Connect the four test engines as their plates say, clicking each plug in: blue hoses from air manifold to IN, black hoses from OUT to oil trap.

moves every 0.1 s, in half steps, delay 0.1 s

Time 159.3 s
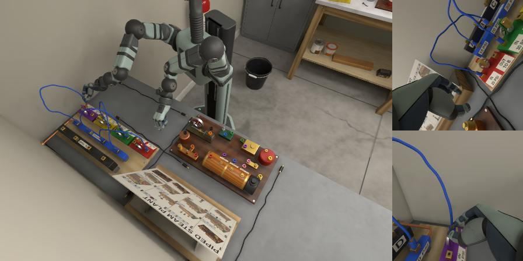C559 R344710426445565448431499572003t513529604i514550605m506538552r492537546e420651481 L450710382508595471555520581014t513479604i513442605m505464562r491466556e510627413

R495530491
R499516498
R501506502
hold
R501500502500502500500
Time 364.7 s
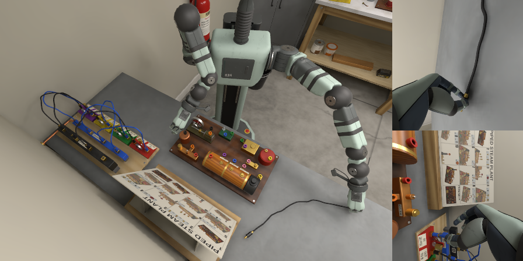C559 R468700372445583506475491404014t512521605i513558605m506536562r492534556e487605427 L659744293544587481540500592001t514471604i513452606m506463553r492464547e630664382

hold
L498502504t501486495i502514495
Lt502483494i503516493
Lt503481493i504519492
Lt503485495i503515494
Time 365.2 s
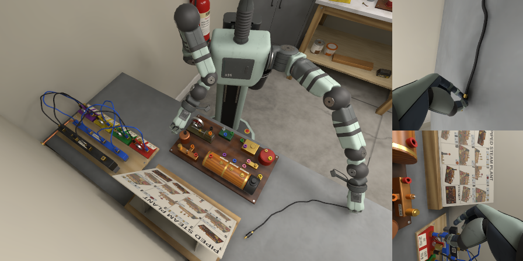C559 R468700372445583506475491404014t512521605i513558605m506536562r492534556e487605427 L659744292544588481538500592001t513471604i513452606m506463553r492464547e630665381

L498502504t501495499i501505499
Lt500501500i500499500
hold
Lt500501500i499499500
Li500499500
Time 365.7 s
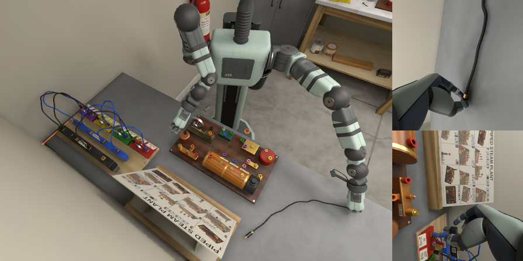C559 R468700372445583506475491404014t512521605i513558605m506536562r492534556e487605427 L659744292544588482538500592004t512472604i513450606m506463553r492464547e630665381

Lt501503500i500497500
Lt501507500i500492499m500501502r500501502
Lt501510500i500490499m500501503r500502505
Lt500507500i500494500m500501507r500502506
Lt500502500m500500507r500502505
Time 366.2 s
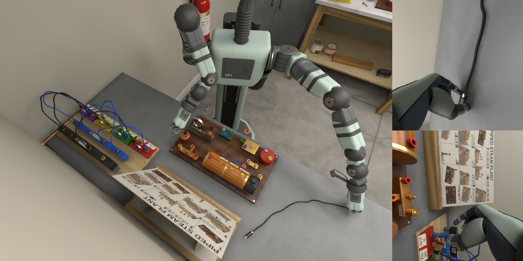C559 R468700372445583506475491404014t512521605i513558605m506536562r492534556e487605427 L659745292544588482538500592016t513480605i513441605m506464555r492465550e630665381

Lr500501504
Lm500499503
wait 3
Lm500500501
hold
L497494503499500498500
L497484503498498494500
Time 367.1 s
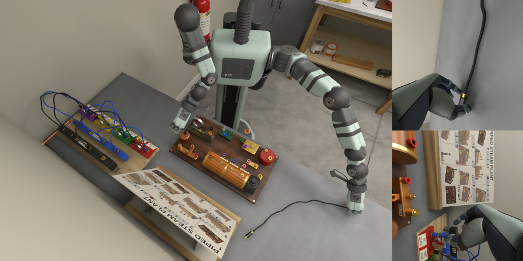C559 R468700372445583506475491404014t512521605i513558605m506536562r492534556e487605427 L659745292544588482539500592017t513481605i513440606m506463562r492467555e630665381

L497474503497494490500
L495472504494488484500
L494476505493484480500
L494484505493486480500
L495490504496490483500
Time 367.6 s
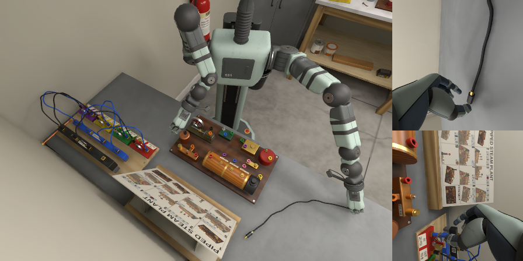C559 R468700372445583506475491404014t512521605i513558605m506536562r492534556e487605427 L659739293557580482530500595017t513481605i513440606m506463562r492467555e626658380

hold
hold
hold
hold
L498498504499500498500
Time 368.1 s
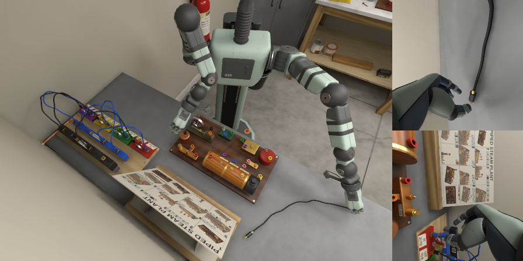C559 R468700372445583506475491404014t512521605i513558605m506536562r492534556e488605427 L659739293562577483527500596017t513481605i513440606m506463562r492467555e623657379

hold
L496496501
L491496502 B501501502
L486496502 B502503504
L479498500500502500500 B503504505
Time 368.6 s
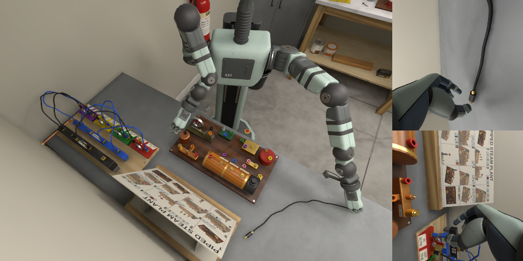C559 R468700371445583506475491404014t512521605i513558605m506536562r492534556e488605427 L659738293562576483526500596017t513481605i513440606m506463562r492467555e623657379

L473500499 B503505506
L467498499500504500500 B504506508
L460496500500504500500 B505507510
L455496499500504500500 B506508511
L449498499500506500500 B506510513
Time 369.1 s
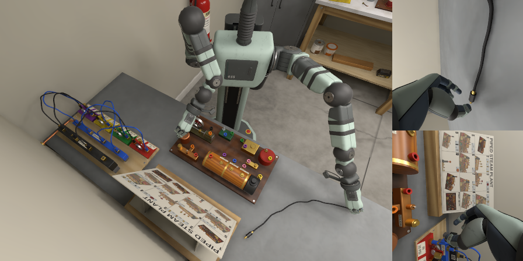C559 R474700366445583505478491403014t512521605i513558605m506536562r492534556e492605423 L658738293562576483526500596017t513481605i513440606m506463562r492467555e625655378

L446498499500506500500 B507511514
L443498498500506500500 B508511515
L439498497500506500500e479496494 B508512516
L434498496500508500500 B509513517
L433498499500508500500 B509513518
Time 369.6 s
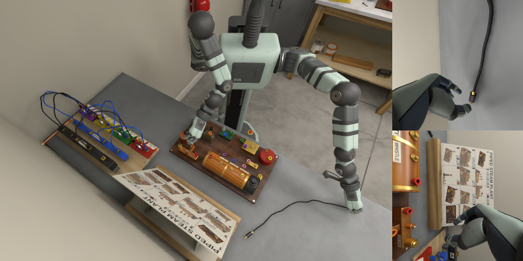C559 R486700358445583502483491402014t512521605i513558605m506536562r492534556e499605415 L658739293562576483526500596017t513481605i513440606m506463562r492467555e629652376

L432498498500506500500 B509513518
L428496496500506500500 B509513519
L426498497500508500500 B509514518
L426498497500508500500 B509514519
L429498497500508500500 B510514519
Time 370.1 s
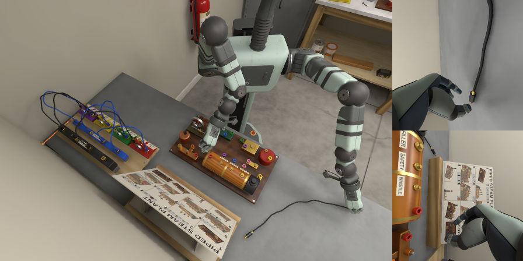C559 R500700348445583498490491401014t512521605i513558605m506536562r492534556e510605407 L658738293562576483527500596017t513481605i513440606m506463562r492467555e634650374

L432498498500508500500 B510513518
L431498496500508500500 B509513518
L431498496500506500500 B508513517
L436496499500506500500 B508512516
R498498504 L441496498500506500500 B508512516
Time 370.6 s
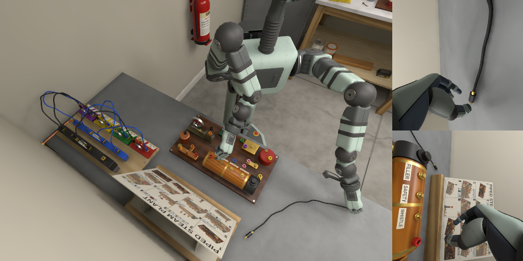C559 R515700339445583494497491400014t512521605i513558605m506536562r492534556e521605398 L658739293562577483527500596017t513481605i513440606m506463562r492467555e638648372

L444498496500506500500 B508511516
L448500497500506500500 B507510514
L453498498e483506496 B506509512
L457496500497504500500 B506508511
L464498502500504500500 B505507509
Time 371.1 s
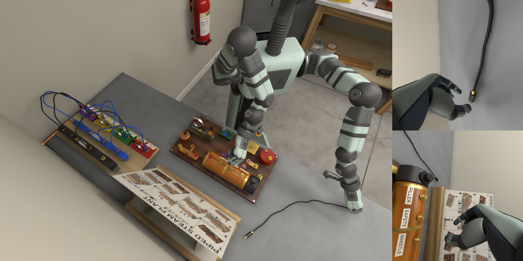C559 R527700333446583491502491400014t512521605i513558605m506536562r492534556e530605393 L659738293562577483526500597017t513481605i513440606m506463562r492467555e641648371

L469498500500504500500 B504506508
L476498500 B503505506
L483498502 B502503505
L487498500500502500500 B502502503
hold
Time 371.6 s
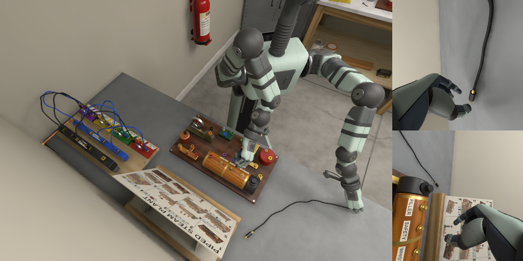C559 R533700331446583490505491401014t512521605i513558605m506536562r492534556e535605390 L659738293562577483526500597017t513481605i513440606m506463562r492467555e643648371

L497498503
hold
hold
hold
hold
R503500492500498500500
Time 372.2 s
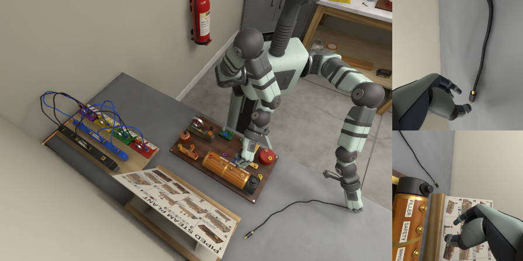C559 R533700331446583490505491401014t512521605i513558605m506536562r492534556e535605390 L659738293562577483527500596017t513481605i513440606m506463562r492467555e644648371

R509500477501496502500
R515502456501494504500
R522504436501492504500
R529504420501488504500
R534504408502486506500
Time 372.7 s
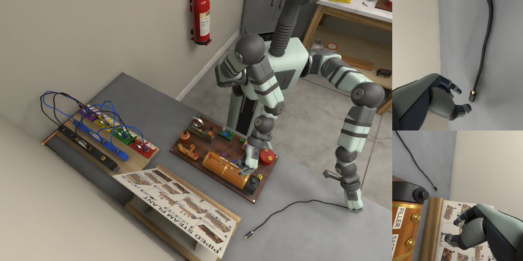C559 R536700321445582488509492401014t512521605i513558605m506536562r492534556e537608385 L659738293562577483527500596017t513481605i513440606m506463562r492467555e644648371

R534506405502486506500
R533508403502486506500
R528512407502486506500
R525520410502486506500
R520532412501484504500
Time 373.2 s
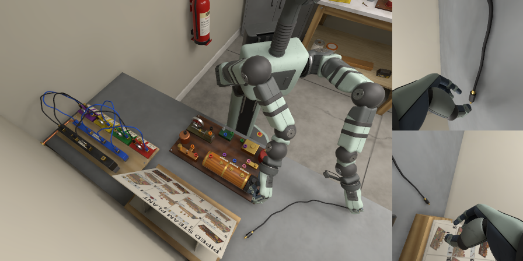C559 R545703295442580484522496402014t512521605i513558605m506536562r492534556e542619373 L659738293562577483527500596017t513481605i513440606m506463562r492467555e644648371

R512544416501484504500
R506554424500486506500
R505560438501488504500
R502566456501490504500
R501568473
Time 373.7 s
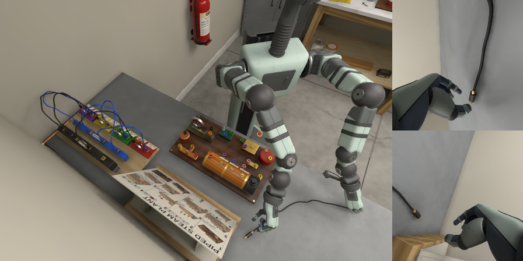C559 R548716272440577478534500406014t512521605i513558605m506536562r492534556e546638360 L659738293562577483527500596017t513481605i513440606m506463562r492467555e644648371

R500570487
R497570497499498498500
R496564501
R496552501
R498538501
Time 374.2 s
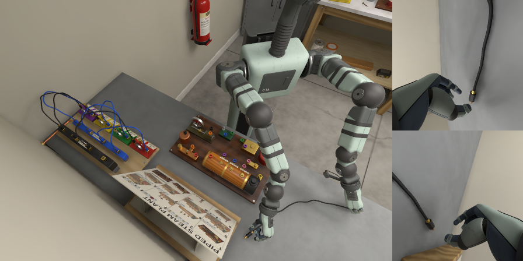C559 R548734268440577476537500407014t512521605i513558605m506536562r492534556e548653355 L659738293562577483527500596017t513481605i513440606m506463562r492467555e644648371

R498524501
R500510503
hold
R498498504
hold
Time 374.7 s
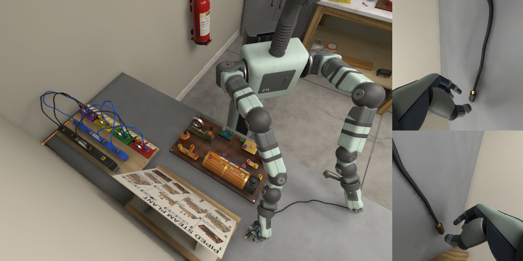C559 R548740268441577476537500407014t512521605i513558605m506536562r492534556e548658354 L659738293562577483526500596017t513481605i513440606m506463562r492467555e644648371

hold
hold
R498498501
hold
R497498503
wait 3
R499506508500498500500 L501506502500504500500
R500514516 L503516500500510500500
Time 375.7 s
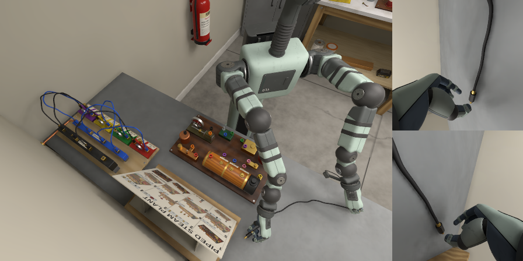C559 R547740268441577476537500407014t512521605i513558605m506536562r492534556e548658354 L659738293562577483527500596017t513481605i513440606m506463562r492467555e644648371

R502522514498498501500 L503524500500510500500
R501528510500498503500 L501526502500506500500
R498526507 L500524503500504500500
R498516504 L498516501
L498508501
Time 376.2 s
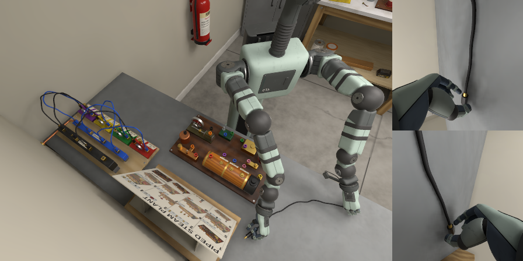C559 R547747270440576475538500408014t512521605i513558605m506536562r492534556e549661354 L659745292561577479533500594017t513481605i513440606m506463562r492467555e645652370

hold
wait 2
Lt500499500
Rt501503499i500499500 Lt500498500i500503500
R501500502t501506499i500496500 Lt500495500i500506500
L500502503t500495500
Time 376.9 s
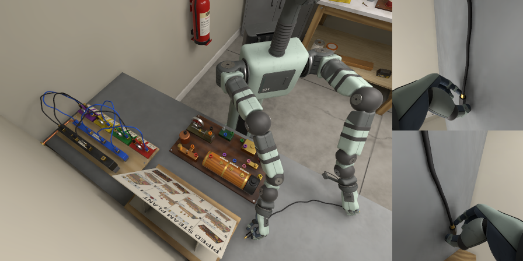C559 R547747270440576475538500408013t512522604i513558605m506536562r492534556e549662354 L659745292561576478533500594015t513480605i513441606m506463562r492467555e645653370

Rt500504500i500495500 Lt500495500i500507500
R498500501t500503500i500494500 L501502504t500495500i501508500
Rt500503500i501494500 Lt500495500i501508499
Rt500503500i501493499 Lt500495500i501510499
Rt500503500i501493499 Lt500495500i501510499
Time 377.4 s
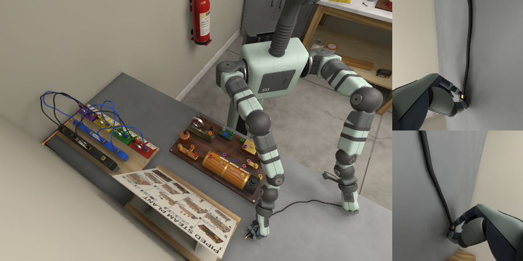C559 R548747270440576475538500408005t512527604i513553606m506536562r492534556e549662354 L659745292561576478533501594005t512473605i513448606m506463563r492467555e645653370

Rt500503499i501493498 Lt501495498i502509497
Rt502513496i503485495m500500498r500500498 Lt502485494i503518492m500500498r500499498
Rt503522491i505477490m500500497 Lt503477489i505525487m500500497r500500497
Rt503524489i505475488r500500497 Lt503475489i505526487
Ri505475488m500500497 Lm500500497r500500498
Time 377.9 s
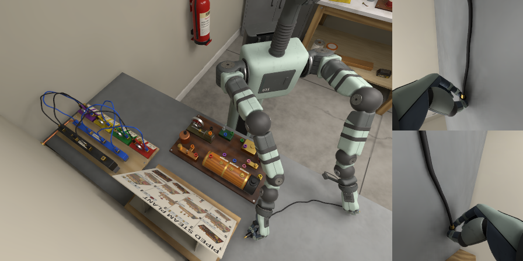C559 R548747270440576475538500408001t513529604i513550606m506537560r492534554e549662354 L659745292561576478533501594002t513471604i513451606m506463560r492466553e645653370

Ri505474488r500500498 Li505526487r500500498
Rt502522490m500500497r500500498 Lm500500497r500500498
Rr500500498 Lr500500498
hold
Ri505474487m500500497r500500498 Lm500500498r500499498
